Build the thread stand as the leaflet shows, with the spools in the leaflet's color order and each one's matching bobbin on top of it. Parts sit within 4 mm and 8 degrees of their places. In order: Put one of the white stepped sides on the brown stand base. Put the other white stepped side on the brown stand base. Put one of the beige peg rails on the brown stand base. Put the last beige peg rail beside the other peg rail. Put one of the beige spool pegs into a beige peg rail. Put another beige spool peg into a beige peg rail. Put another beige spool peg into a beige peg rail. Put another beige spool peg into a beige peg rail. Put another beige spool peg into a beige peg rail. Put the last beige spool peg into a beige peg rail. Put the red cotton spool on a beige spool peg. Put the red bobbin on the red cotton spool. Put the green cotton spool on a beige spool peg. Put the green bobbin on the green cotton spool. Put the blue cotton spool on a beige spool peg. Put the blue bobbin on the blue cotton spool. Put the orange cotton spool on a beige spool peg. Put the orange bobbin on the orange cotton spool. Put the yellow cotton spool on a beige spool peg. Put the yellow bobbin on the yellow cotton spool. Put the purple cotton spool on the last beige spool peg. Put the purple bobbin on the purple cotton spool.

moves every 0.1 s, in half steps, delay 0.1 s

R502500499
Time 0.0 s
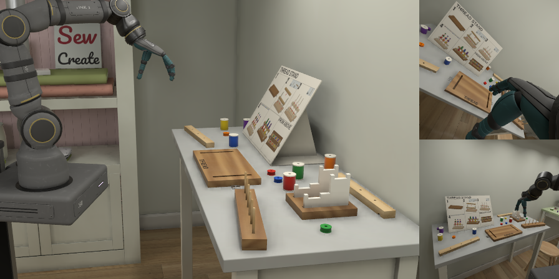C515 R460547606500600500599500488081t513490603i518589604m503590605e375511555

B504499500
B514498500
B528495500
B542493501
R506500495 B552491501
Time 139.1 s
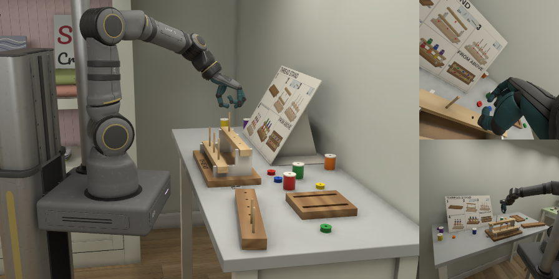C515 R517571599505600501598495482006t514526590i515552592m506536562e436509547

R509520346500528503500
R510522343500530503500
R509522346498530501500
R508522345498530501500
R509522346498528501500
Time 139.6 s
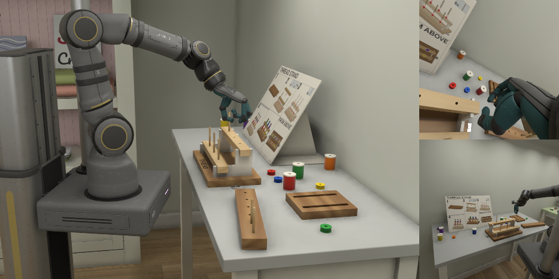C515 R519576567503600501593497462006t514526590i515552592m506536562e425511540

R509522346500528503500
R511522345500528503500
R508522345500528503500
R510522343498528501500
R510522343498528501500
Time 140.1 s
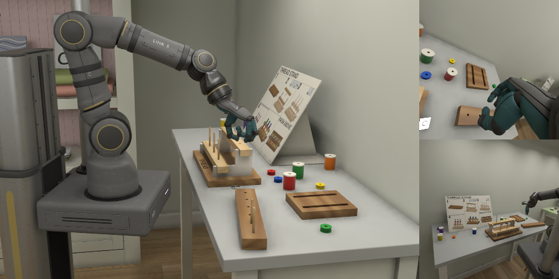C515 R521580535502600501583499445006t514526590i515552592m506536562e421512540

R511522345498528501500
R511522345498530501500
R509524346498528501500
R509528352498528501500
R508538372498524501500
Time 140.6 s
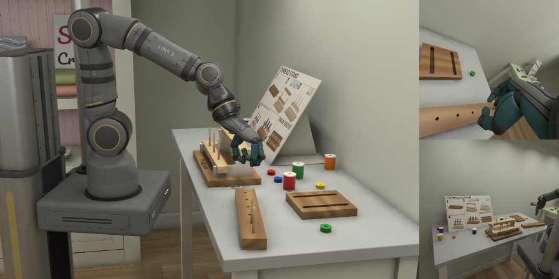C515 R522585503501600501570500429006t514526590i515552592m506536562e431510541

R507546396498520501500
R506546431
R506540461
R503526485499502498500
hold
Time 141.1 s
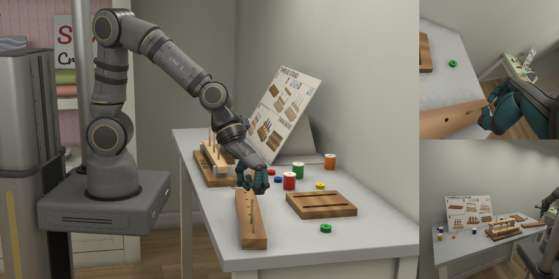C515 R523593486500600501562501422006t514526590i515552592m506536562e445510540

R502504499
hold
hold
hold
R501512502
R503526503
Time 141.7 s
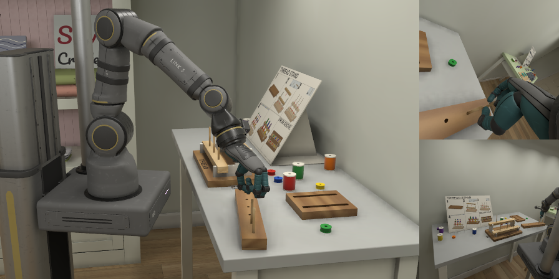C515 R524595485500600500562500421006t514526590i515552592m506536562e446510539

R501532504
R501530502
R500520500
hold
hold
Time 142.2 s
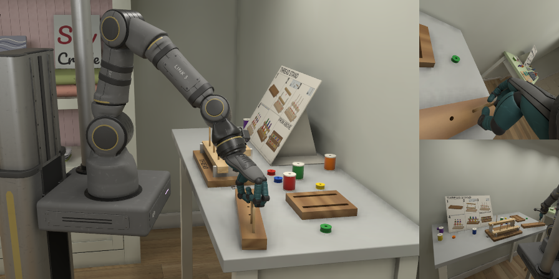C515 R524600486500600500562500421006t514526590i515552592m506536562e450511539

Rt500502501i500497500
Rt500504501i501495500
Rt500504500i501495500
Rt500504500i501495500
Rt500503500i500495500
Rt500503500i500495500
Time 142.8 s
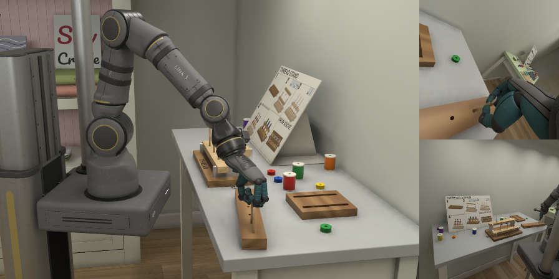C515 R524601486500600500562500421000t515529591i516548592m506536562e450511539

Rt500500499i500499499
Rm500500499
Rm500500498
Rt501502499i501497499
Rm500500498
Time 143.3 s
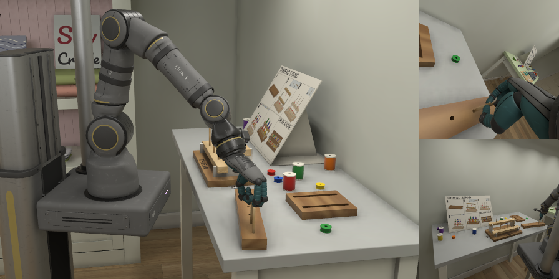C515 R524601486500600500562500421000t514530590i516546592m506536561e450511539

hold
Ri500498499
Rt500502499
hold
R502490499
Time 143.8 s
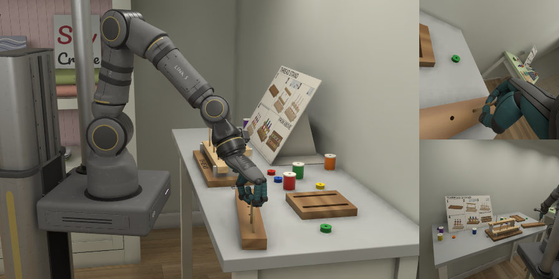C515 R524601486500600500562500421000t515530590i516544592m506536559e450511539

R502474499
R501454502
R499434508
R499422533498494501500
R499416569498486501500
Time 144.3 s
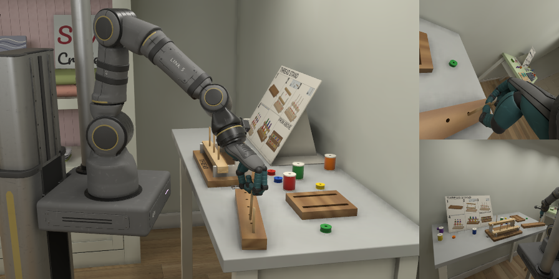C515 R524593486500600500562500421000t515530590i516544592m506536559e446510540

R498424605500476500500e409500499
R496438630500472500500e411506495
R494454646500468500500
R495466653500468500500
R495474656500466497500
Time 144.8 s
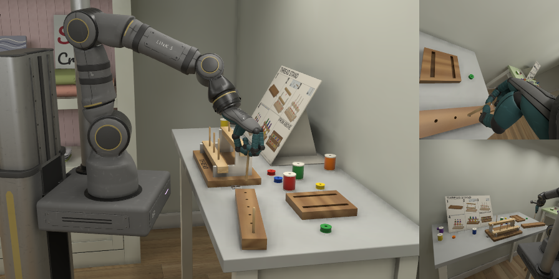C515 R523580507501600499573499432000t515530590i516544592m506536559e428510540

R496478657502466499500
R496480657502466499500
R496480657502466499500
R495482656502466499500
R495480656502466499500
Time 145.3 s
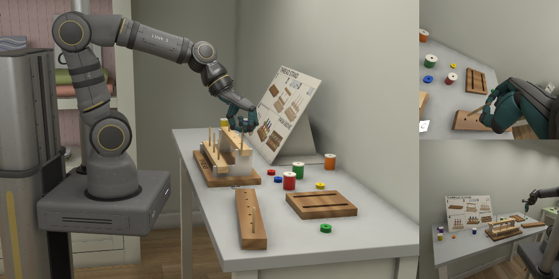C515 R522574543503600499588497453000t515530590i516544592m506536559e420512539

R496480657502466499500
R496480657502466499500e534492502
R496482657502466499500
R495484656502466499500
R496496641502468499500
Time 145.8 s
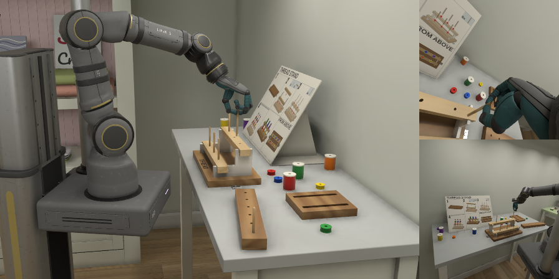C515 R521570572504600499596496473000t515530590i516544592m506536559e425511539

R496514620502474499500
R497530588502480499500
R498536552
R500532521
hold
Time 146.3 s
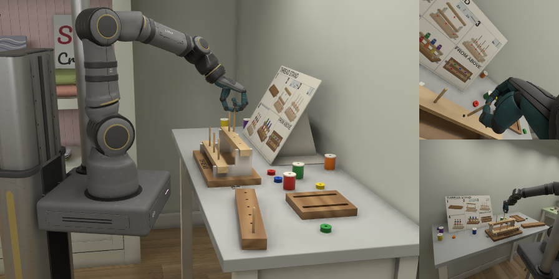C515 R519573597505600500599495491000t515530590i516544592m506536559e434510544

R502508499
hold
hold
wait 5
R502500499499500496500
R502500499499498493500
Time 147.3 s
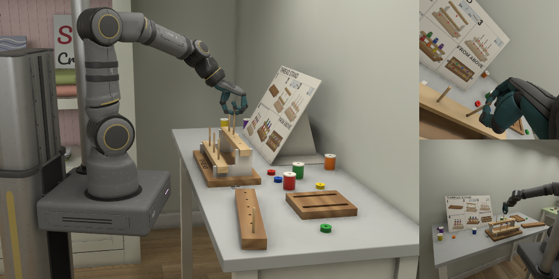C515 R519575597505600501599495491000t515530590i516544592m506536559e435510545

R502502499
hold
R502504496
R502506496
R500508497
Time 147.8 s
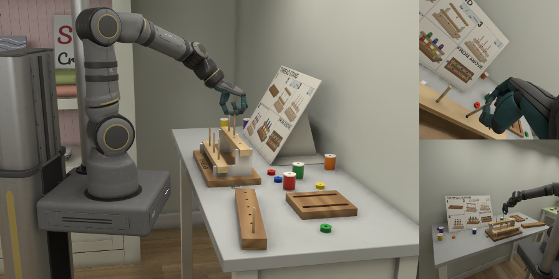C515 R520576597508600500599492492000t515530590i516544592m506536559e434510545

R502508499
R502506499
hold
hold
hold
R502504499
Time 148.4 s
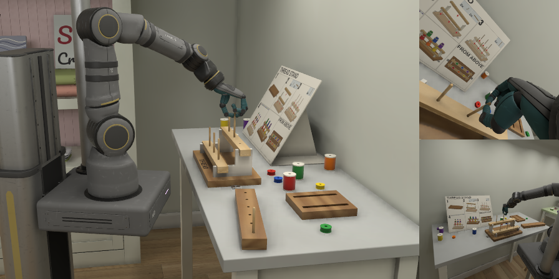C515 R520577597508600500599492492000t515530590i516544592m506536559e434510545

R502506499
R502510499
R500512497
R500514497
R500512497t500501500
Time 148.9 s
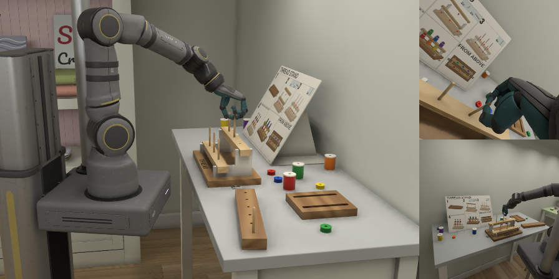C515 R520579597508600500599492492000t515530590i516544592m506536559e435510545

R502508499i500499500
Rt500499500i500501500
Rt500499500i500502500
Rt500498500i500502500
Rt500497500i500503500
Rt500495500i499506500
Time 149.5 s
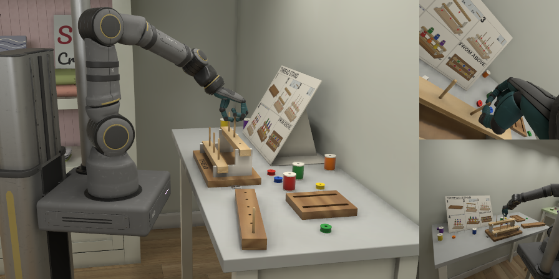C515 R520580597508600500599492492000t515529591i516546592m506536559e435510545

Rt500497500i499506500m500500502
Rt500499500
Rm500500502
Ri500501499m500500502
hold
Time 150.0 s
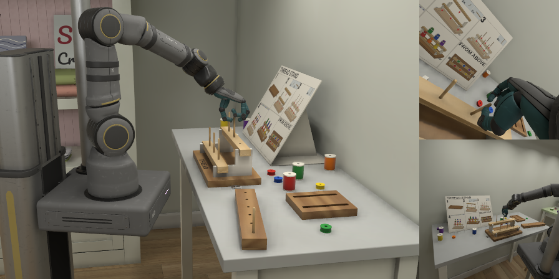C515 R520580597508600500599492492007t514525591i515553592m506536561e435510545

hold
hold
hold
R500482497
R500464494502502499500
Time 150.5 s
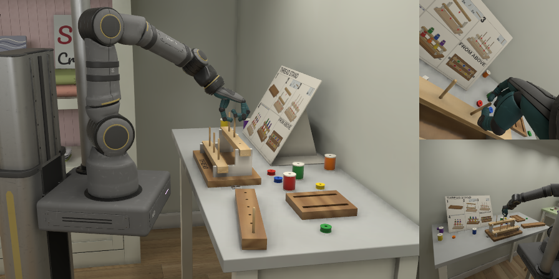C515 R520580597508600500599492492007t514525591i515553591m506536562e435510545

R500446473500508500500t500501500i500499500m500500499
R504442444501514502500t501500500i499500500m500501500
R505460403500524503500t500501500i500499500m500500499
R506484370500532503500m499500500
R505506347500538503500
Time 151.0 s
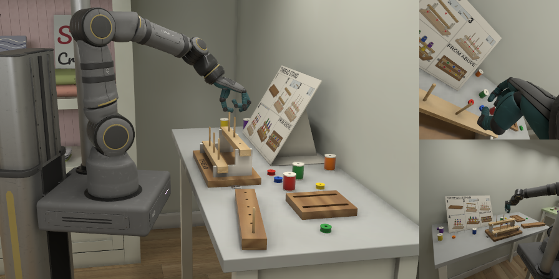C515 R520571589508600500599492485007t515526591i515553591m506537562e430510542

R506518339500542503500m500500501
R506522339500542503500
R506524339501542504500e481504493
R506524339501540504500e492502497
R507524337501540504500e501498502
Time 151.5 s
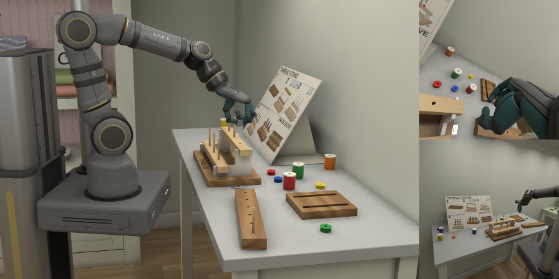C515 R521574557506600499590494458005t515526591i515552591m505536563e422512539

R507526337500542503500e512496508
R507526337498542504500
R507526337500542503500
R507524337500542503500
R507524337500542503500
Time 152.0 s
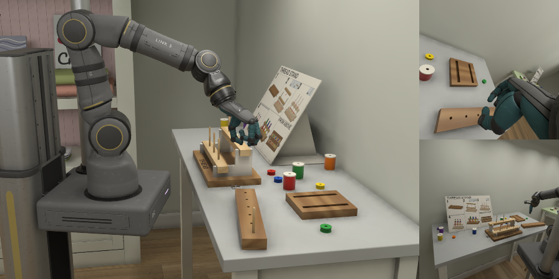C515 R522580523503600499574498433005t515526591i515552591m505536563e425511540

R507524337500540503500
R506528339500540503500
R506530342500540503500
R504540361498536501500
R505548387500528500500
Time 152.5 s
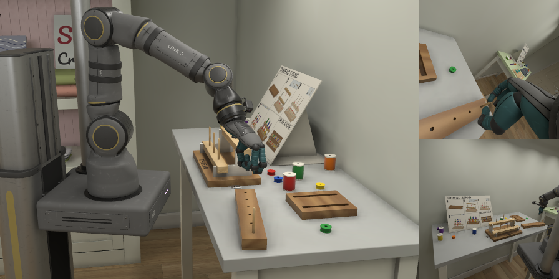C515 R523585490500600500552500414005t515526591i515552591m505536563e441510540

R504548425499518498500
R503542458
R503528482
hold
hold
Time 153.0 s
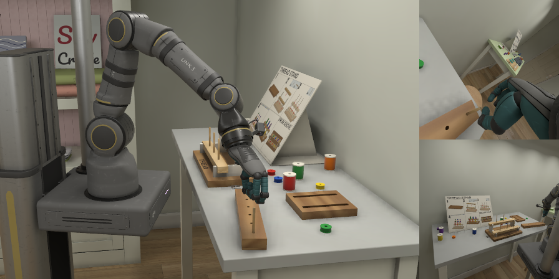C515 R524594474500600500540500408005t515526591i515552591m505536563e454512538

hold
hold
hold
R500514500501502502500
R498528501
R498536501
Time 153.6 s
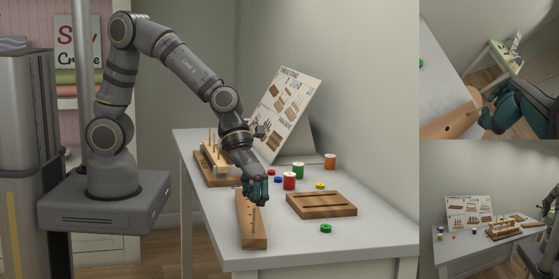C515 R524595474500600500540500408005t515526591i515552591m505536563e455512538

R500532500
R500522500
hold
hold
Rt500502500i500498500
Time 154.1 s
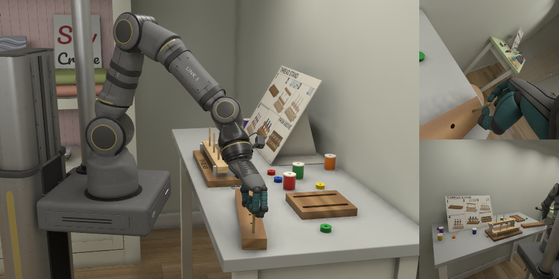C515 R523601474500600501539501408005t515526591i515552591m505536563e458513538

Rt500504500i500495500
Rt500504500
Rt500504500i500495500
Rt500503500i501495500
Rt500503500i501495500
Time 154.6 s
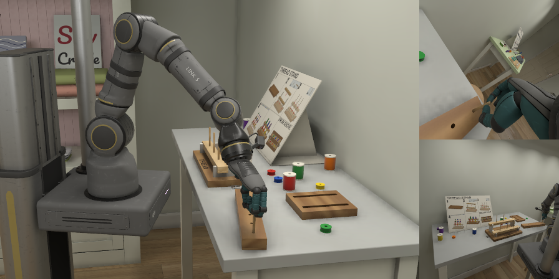C515 R523601474500600501539501408000t515530591i515548592m505536563e458513538

Rt500503500
Rt500500499i500500499
Ri500499499m500500498
Rt500501499i500498499
Rm500500498
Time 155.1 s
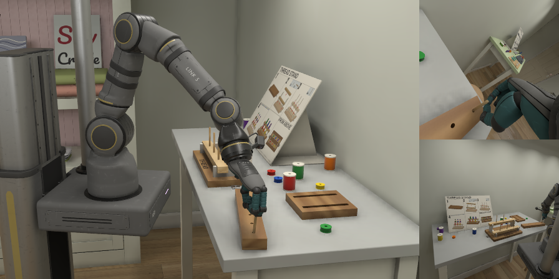C515 R523601474500600501539501408000t514532590i516544591m505536562e458513538

Rm500500498
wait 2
Ri500501500
Rt500498500i499504501m500500501
Rt501495500i499509501m500500502
Rt501494500i499509500
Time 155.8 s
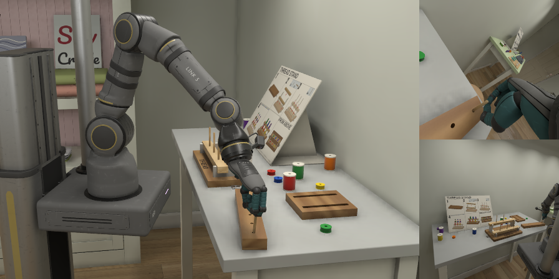C515 R523601474500600501539501408000t514532590i516545591m506536560e458513538

Rm500500502
hold
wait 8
R504500502
R507500502
R510500505
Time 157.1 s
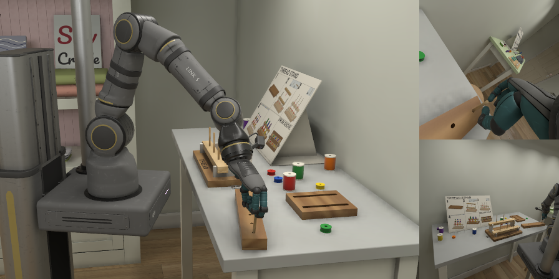C515 R523601474500600501539501408005t515526590i515553591m506536562e458513538

R510500505
hold
hold
hold
R502500499t500504500i500498500
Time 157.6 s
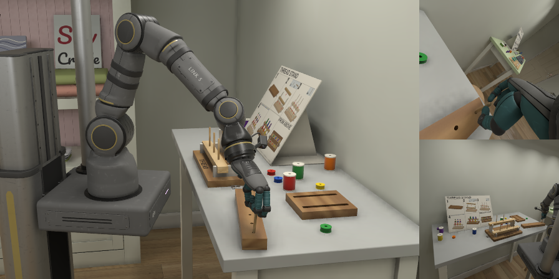C515 R525601475500600501539501408005t515526590i515553591m506536562e459513538

Rt499506500i500496500
Ri500496500
Rt500503500i501496500
Rt500502500i500495500
Rt500502500
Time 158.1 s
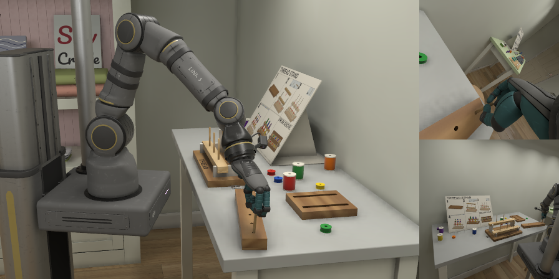C515 R525601475500600501539501408000t514532590i516548591m506536562e459513538

Rt500503500i500496500
Rt500503500i500496500
Rt500499500i500499500
Rt500501499i500498499m500500499
Rm500500498
